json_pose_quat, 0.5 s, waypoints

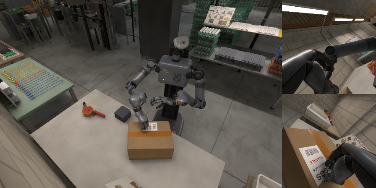R 645 -79 196, 11 10 -99, 62 77 15, 19, tips 10 24 125, 25 59 124, 6 59 125, -14 59 121. L 503 -48 303, 42 -69 -59, -24 54 -80, 62, tips 17 -8 124, 27 -86 124, 6 -86 124, -16 -87 121. Base. Camera 1256 177 1154, -67 -30 -68, -38 92 -4
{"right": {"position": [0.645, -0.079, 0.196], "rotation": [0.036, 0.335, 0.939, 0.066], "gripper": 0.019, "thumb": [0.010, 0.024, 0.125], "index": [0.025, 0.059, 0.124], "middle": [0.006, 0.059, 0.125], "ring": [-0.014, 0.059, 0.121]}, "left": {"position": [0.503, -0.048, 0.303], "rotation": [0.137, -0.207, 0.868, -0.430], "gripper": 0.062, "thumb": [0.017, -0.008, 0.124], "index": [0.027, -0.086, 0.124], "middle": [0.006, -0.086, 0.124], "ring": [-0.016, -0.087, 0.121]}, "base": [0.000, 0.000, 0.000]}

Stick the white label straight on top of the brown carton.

{"right": {"position": [0.640, -0.073, 0.220], "rotation": [0.028, 0.335, 0.939, 0.072], "gripper": 0.006, "thumb": [0.022, 0.035, 0.123], "index": [0.025, 0.063, 0.124], "middle": [0.006, 0.062, 0.125], "ring": [-0.014, 0.063, 0.121]}, "left": {"position": [0.502, -0.047, 0.303], "rotation": [0.137, -0.205, 0.866, -0.436], "index": [0.028, -0.086, 0.124]}, "base": [0.000, 0.000, 0.005]}
